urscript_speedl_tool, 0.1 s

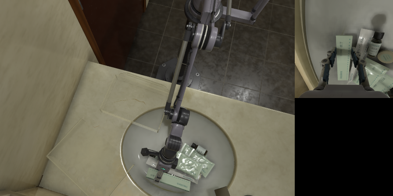R 46 986 -49, -19 86 -47, 26 51 82, 44. Camera 1712, 0 96 28, 100 0 0

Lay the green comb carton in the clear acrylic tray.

speedl(in_tool([0.017, -0.037, -0.183, 0.00, 0.00, 0.00]), a=5)
rq_move(167)
